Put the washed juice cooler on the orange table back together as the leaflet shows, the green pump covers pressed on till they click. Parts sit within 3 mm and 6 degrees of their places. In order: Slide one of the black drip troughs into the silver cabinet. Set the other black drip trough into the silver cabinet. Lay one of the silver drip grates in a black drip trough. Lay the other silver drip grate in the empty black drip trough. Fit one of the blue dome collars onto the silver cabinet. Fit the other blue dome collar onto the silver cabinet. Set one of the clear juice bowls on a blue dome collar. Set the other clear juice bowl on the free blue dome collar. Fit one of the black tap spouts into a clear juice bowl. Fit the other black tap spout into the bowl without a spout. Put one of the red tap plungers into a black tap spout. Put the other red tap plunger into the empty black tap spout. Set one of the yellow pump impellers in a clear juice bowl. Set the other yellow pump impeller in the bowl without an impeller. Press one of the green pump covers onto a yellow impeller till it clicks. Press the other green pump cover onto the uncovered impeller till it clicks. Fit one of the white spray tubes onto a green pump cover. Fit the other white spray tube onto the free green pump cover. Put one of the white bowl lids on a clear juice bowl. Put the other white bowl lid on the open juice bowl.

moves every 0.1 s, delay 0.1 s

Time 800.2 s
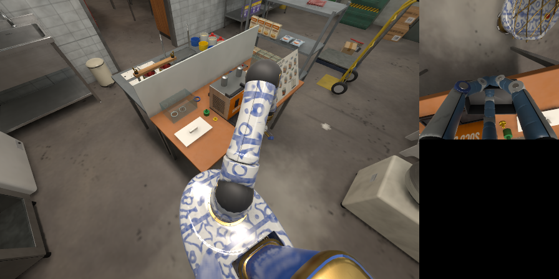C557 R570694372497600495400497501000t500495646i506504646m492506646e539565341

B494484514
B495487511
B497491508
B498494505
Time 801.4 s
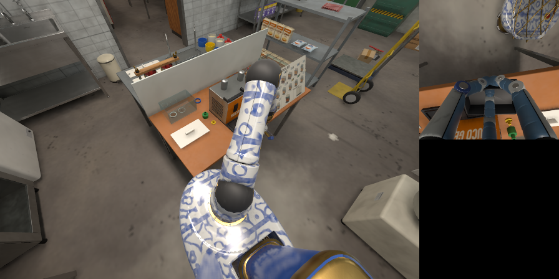C557 R570693372497600495400497501000t500495646i506504646m492506646e539565341

B515445519
B515442520
B515441520
B516441520
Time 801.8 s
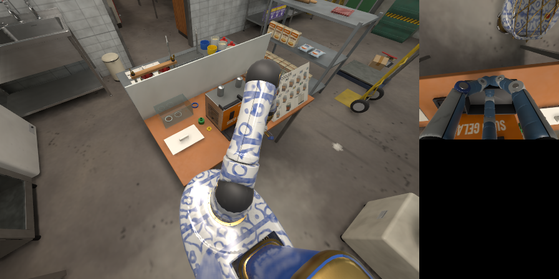C557 R570694372497600495400497501000t500495646i506504646m492506646e539565341

B515444519
B514448518
B513453516
B511459514
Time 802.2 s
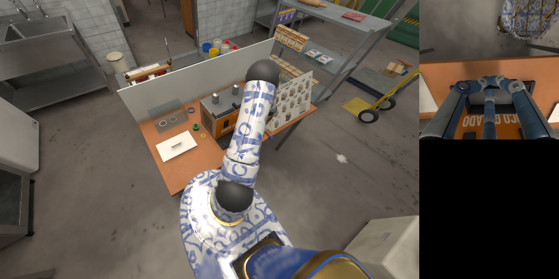C557 R570694372497600495400497501000t500495646i506504646m492506646e539565341

B509466512
B506475509
B504484505
hold
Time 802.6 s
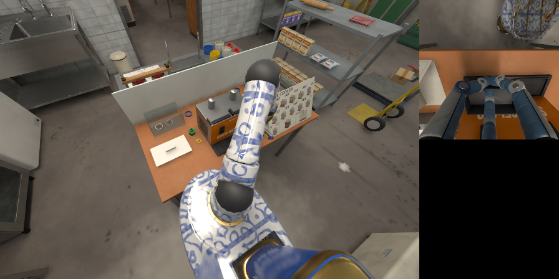C557 R570694372497600495400497501000t500495646i506504646m492506646e538565340

hold
hold
hold
hold
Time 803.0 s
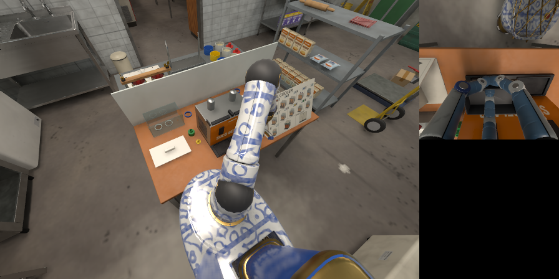C557 R570693372497600495400497501000t500495646i506504646m492506646e539565341

hold
R498501496499502498500
R497503492498504496500
R496505493498504496500
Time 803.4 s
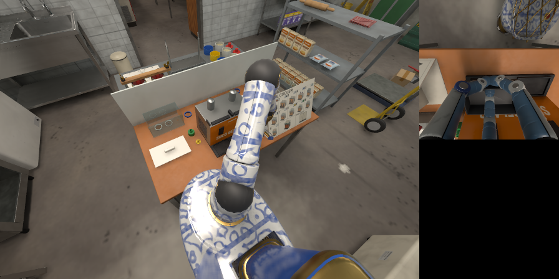C557 R570694371498600495400498502000t500495646i506504646m492506646e538565341

R498505496498503497500
hold
R500501500
R500500500500500499500
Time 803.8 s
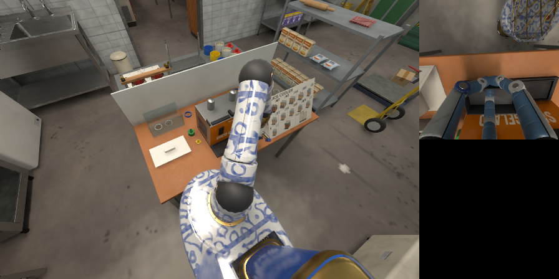C557 R569696369502600492400502507000t500495646i506504646m492506646e534566342

R500500500
hold
R500501501
R496508507
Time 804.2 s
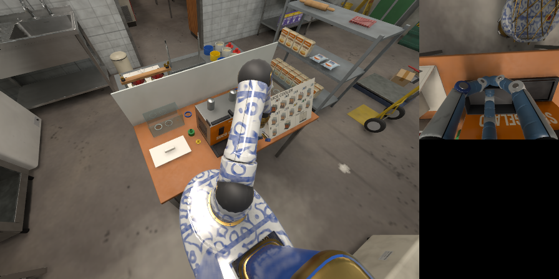C557 R569696369503600492400503507000t500495646i506504646m492506646e534566343

R492515514
R491518517500501500500
R491518517
R491518517
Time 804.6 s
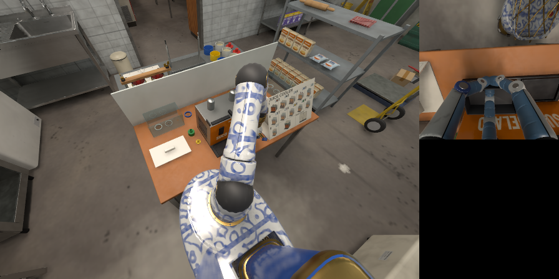C557 R567701374503600491400503507000t500495646i506504646m492506646e533572346

R491517516500500500500
R495513510
R498508503
R500506500
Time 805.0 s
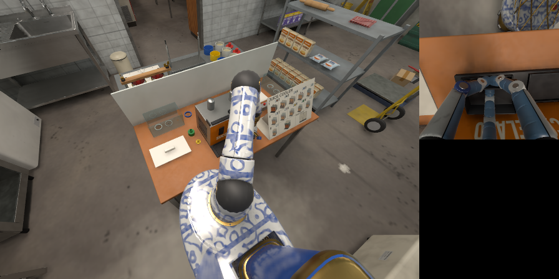C557 R564709381503600491400503508000t500495646i506504646m492506646e531580351

R500505500
R501503503
R502501505
R502501505
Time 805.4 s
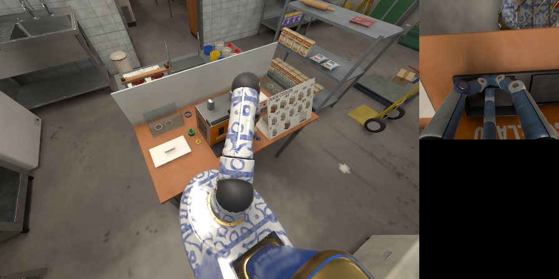C557 R564711381503600491400503508000t500495646i506504646m492506646e532582352

R501501504501500500500
R500503501505500500500
R500505499509500500500
R500504499
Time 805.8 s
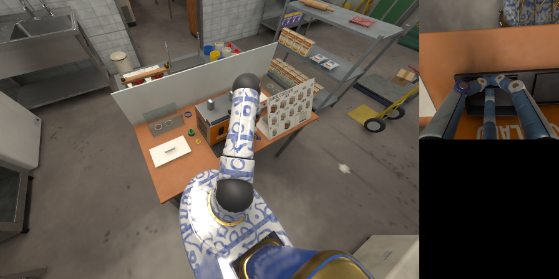C557 R564712382503600494400503508000t500495646i506503646m492506646e533582352

R499502500502500500500
hold
R499502500
R499501500
R499497500
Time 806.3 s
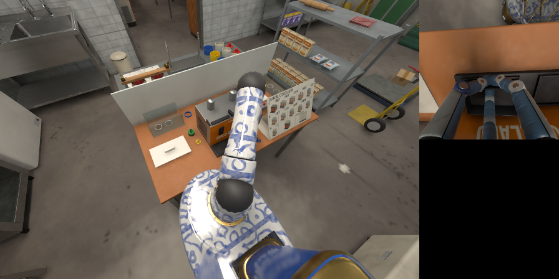C557 R564713382503600500400503508000t500495646i506503646m492506646e536580350

R499491500
R500487499
R501486497
R504486492498500500500e494490496
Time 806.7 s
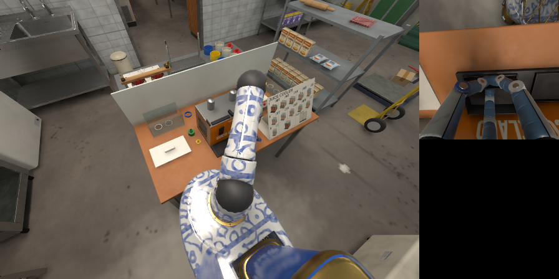C557 R564709382503600500400503508000t500495646i506504646m492506646e535577349

R506485488497500500500
R506486487497500500500
R507486486497500500500
R507486486497500500500
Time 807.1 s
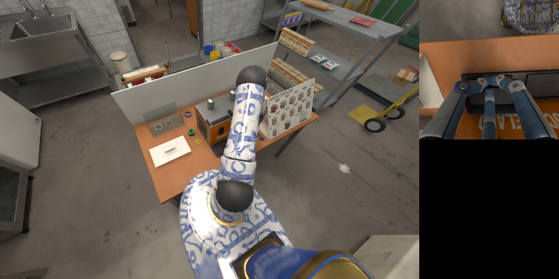C557 R566703377503600497400503508000t500495646i506504646m492506646e534572347

R507486487497500500500
R507487488497500500500
R505488489
R503493493499500500500
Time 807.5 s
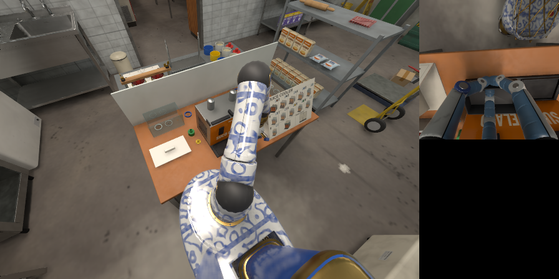C557 R569697372503600493400503508000t500495646i506504646m492506646e534568344

R501497498499500500500
R500500500
hold
R500501501
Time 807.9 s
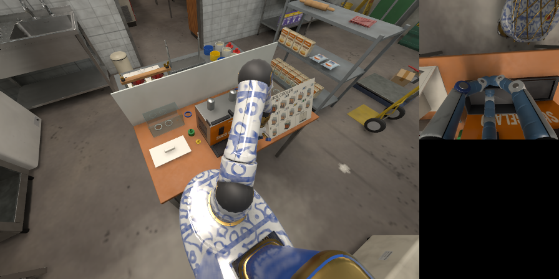C557 R570695370503600491400503508000t500495646i506504646m492506646e534566343

R496508507
R491516514501501500500
R489519517501502499500
R489519517501502499500
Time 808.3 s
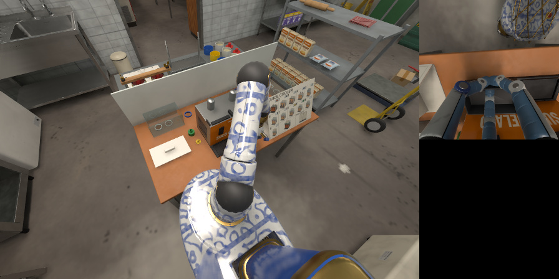C557 R568699373503600492400503508000t500495646i506504646m492506646e533570345

R489519517501502499500
R490519516
R493514510
R498508503
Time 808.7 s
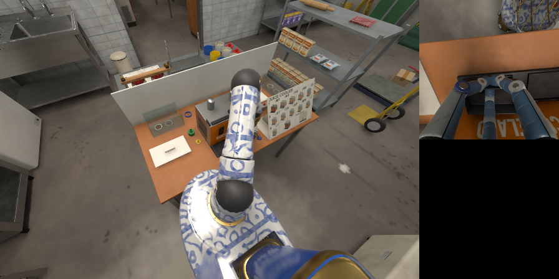C557 R564708380504600492401505511000t500495646i506504646m492506646e530579350

R500506499
R500505500501500500500
R501503502
R502501504
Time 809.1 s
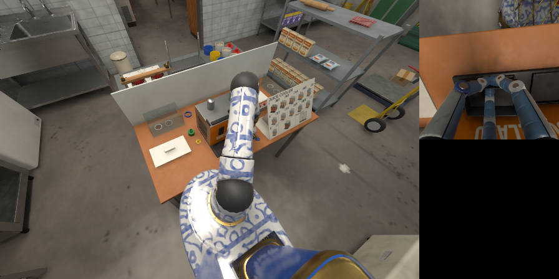C557 R563711381504600493401505511000t500495646i506504646m492506646e531581351

R501500505
R501501505501500500500
R500504503505500499500
R500506501509500499500
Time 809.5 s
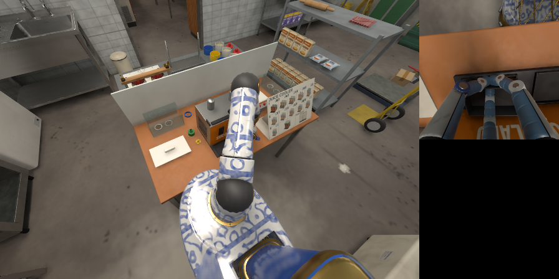C557 R564712383504600493401505511000t500495646i506503646m492506646e531582352

R499504500m523484481
R499503501502500500500
hold
hold
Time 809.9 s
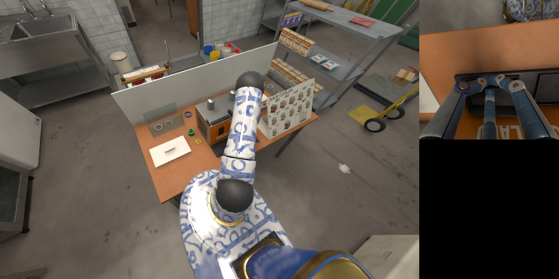C557 R564712382505600501401504511000t500495646i506503646m492506646e535580350

R499498502
R499493502
R500488500e494492498
R501485498500500500500m523483481
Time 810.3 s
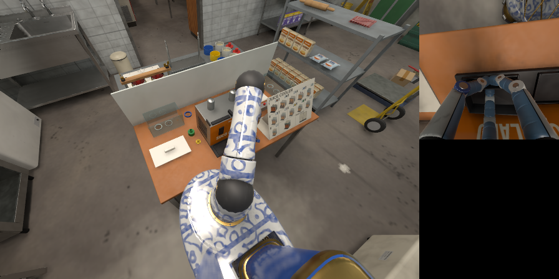C557 R564711382505600501401504512000t500495646i506503646m492506646e534579350

R503485493499500500500
R506486489498500500500
R507486486497500500500
R507486486497500500500
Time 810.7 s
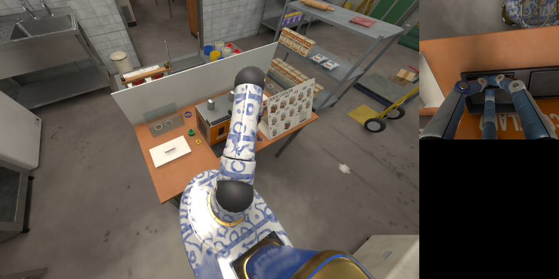C557 R565705379505600499401505511000t500495646i506503646m492506646e533574348

R506486486497500500500
R507486487497500500500
R506487488497500500500
R505488489498500500500
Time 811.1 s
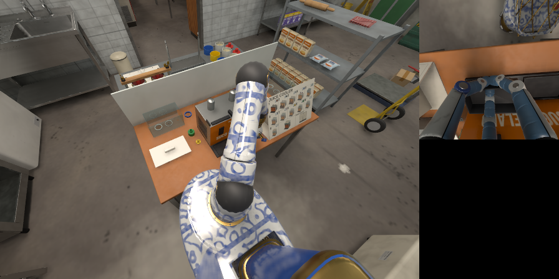C557 R568699373505600495401505511000t500495646i506503646m492506646e533569345

R503493493
R501498498499500500500
hold
R500500500
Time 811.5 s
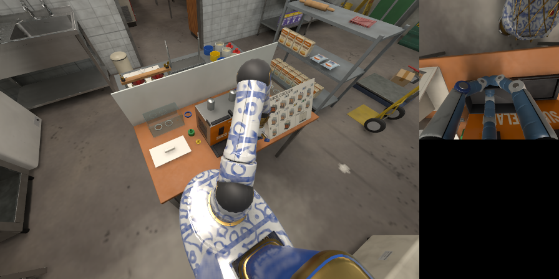C557 R569696370505600493401505511000t500495646i506503646m492506646e533566343

R499501501
R495508508503501501500
R491517515506502502500
R490521517507502503500
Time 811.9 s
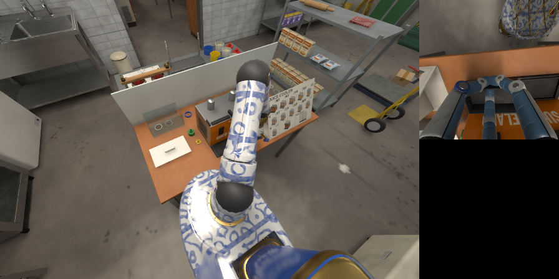C557 R568698372504600495401505512000t500495646i506503646m492506646e533567344

R490521518507502503500
R490521518508502502500
R490520517507502502500
R494514510505502502500
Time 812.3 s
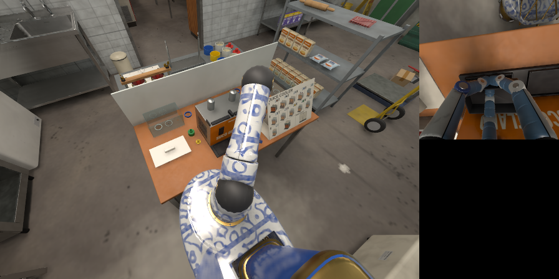C557 R564707380500600504401500515000t500495646i506503646m492506646e539573346

R498509503
R500506500501500500500
R500505500
R502503499
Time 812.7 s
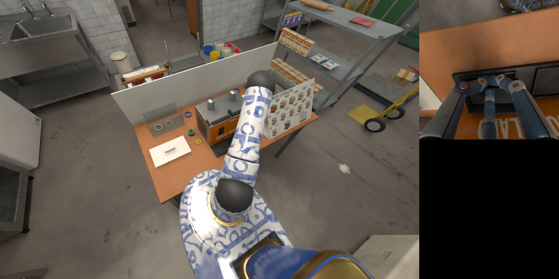C557 R562712382499600508401498516000t500495646i506503646m492506646e542577347

R505502498
R506502498
R505502498500500499500
R502503500498500496500
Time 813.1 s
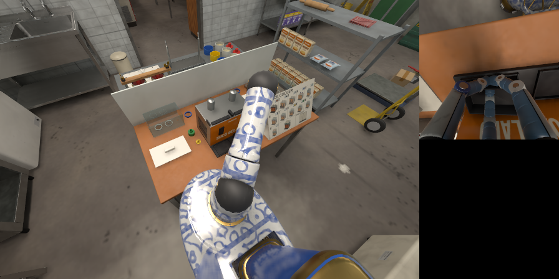C557 R564713382499600509401497516000t500495646i506503646m492506646e543577347

R499504501496500493500
R497503501497500494500
hold
R499503500499500500500
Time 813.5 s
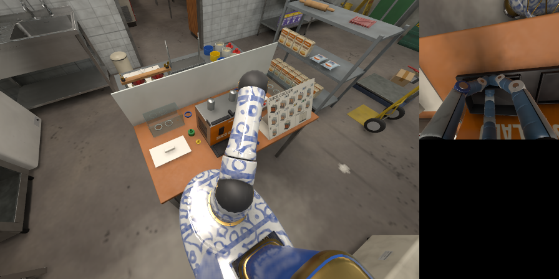C557 R564713382506600506401505516000t500495646i506503646m492506646e536578349

Ri476487481
hold
hold
R498498500
R499492499
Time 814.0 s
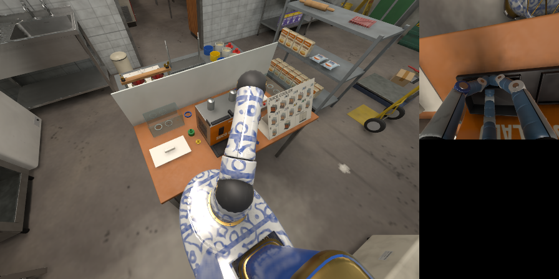C557 R564713382506600505401505516000t500495646i506503646m492506646e535579350

R501486495e498488494
R505483490501500501500e505484490
R507483486502500503500e512482487
R508484485501500503500e515483486
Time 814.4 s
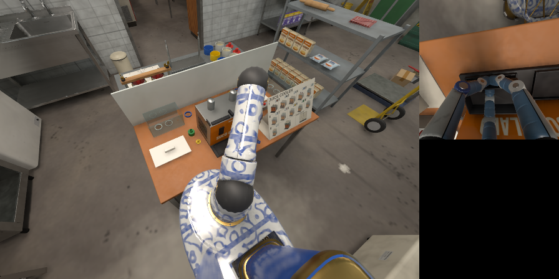C557 R565707380505600505401505516000t500495646i506503646m492506646e536573347

R508485485501500503500e515483485
R507485485501500503500e514484485
R507485486501500502500
R506487487501500502500
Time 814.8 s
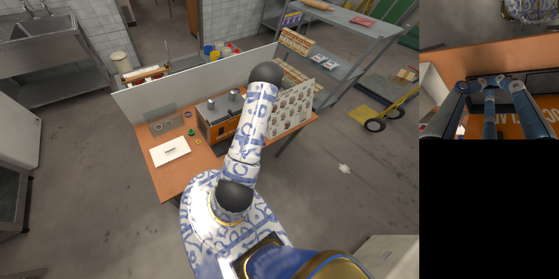C557 R568701373501600508401500517000t500495646i506503646m492506646e542566340

R503492492
hold
hold
hold
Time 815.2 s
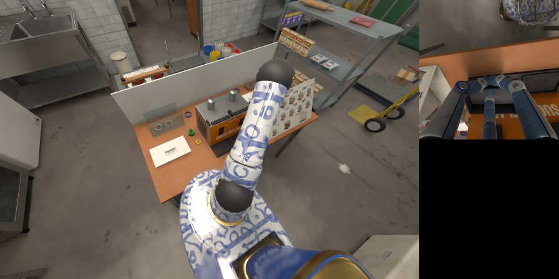C557 R569697370499600509401498516000t500495646i506503646m492506646e545562336

R489495495499504501500
R475491491499508501500
R461492486498512500500
R451494482497515501500
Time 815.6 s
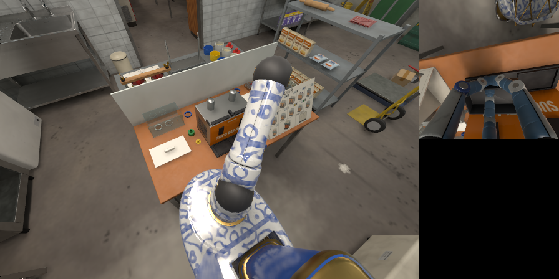C557 R564695368499600508403497523000t500495646i506503646m492506646e541560335

R447496481497516501500
R446497480497517501500
R446498479497517501500e458492495
R446499479497517500500
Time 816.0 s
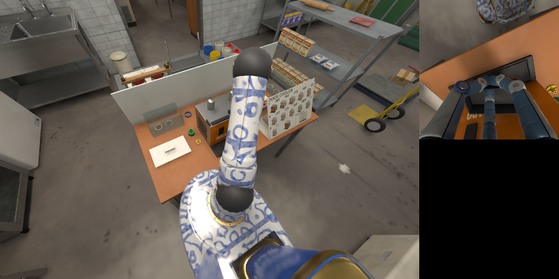C557 R542693359500600504411498546000t500495646i506503646m492506646e525554334

R446499479497517500500
R446499480498516501500
R446500479498516501500
R446500479497517500500
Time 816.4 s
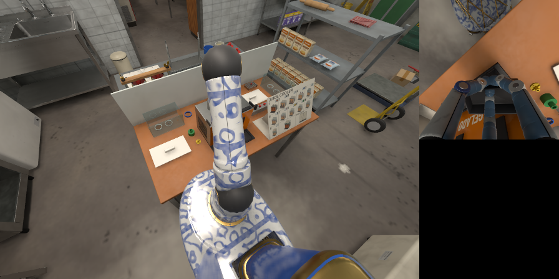C557 R518693350501600501426500567000t500495646i506503646m492506646e506552330

R446500479497517500500e443503477
R446500479497517500500e446504472
R445500479497517499500
R446500479498516499500
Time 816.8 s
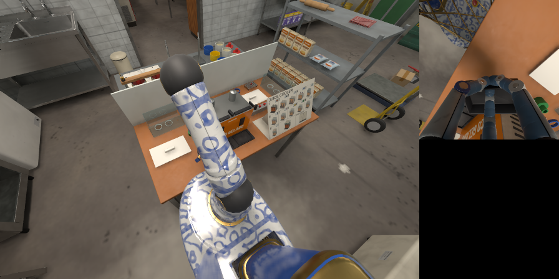C557 R495693341502600497446504584000t500495646i506503646m492506646e483553320

R446501478498516499500
R446501478498517499500
R446502479498517499500
R447504478497517499500e470515463
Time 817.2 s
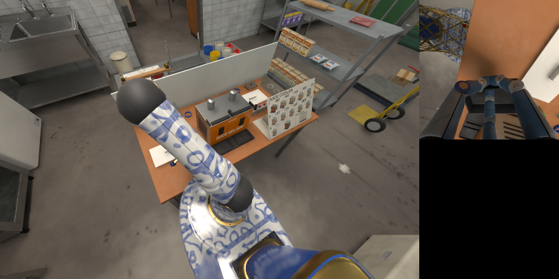C557 R471693332504600493469507595000t500495646i506503646m492506646e464556304

R448506478497517498500
R447508479498517498500
R448511480498516498500
R451516480498516499500
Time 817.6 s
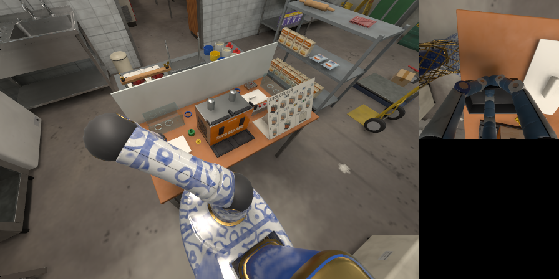C557 R448696323505599489495511599000t500495646i506503646m492506646e452564288

R459526483499514499500
R469534488499510499500e481534494
R484533494499505500500e486530501
R496527499500502501500
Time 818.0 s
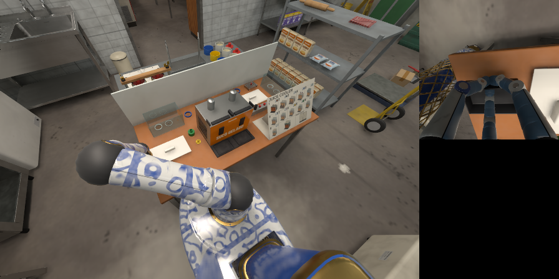C557 R429707316506599486515513598000t500495646i506503646m492506646e443578281

R500518501
R501511502
R501506501
hold
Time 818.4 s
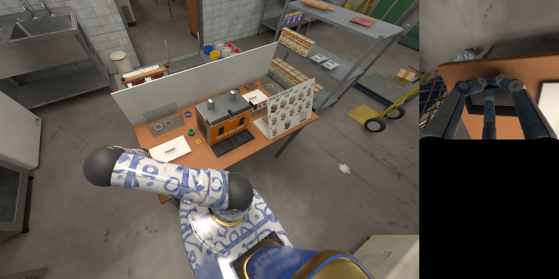C557 R428716315506599486517513598000t500495646i506503646m492506646e440585283

hold
Rt500511494i487493492m513491492
Rt500499500i499500500m501500500
Ri501500500m499500500
Rt500499500i501501500m499501500
Rt500499499i501501499m498501500
Rt500498499i501502499m498501500
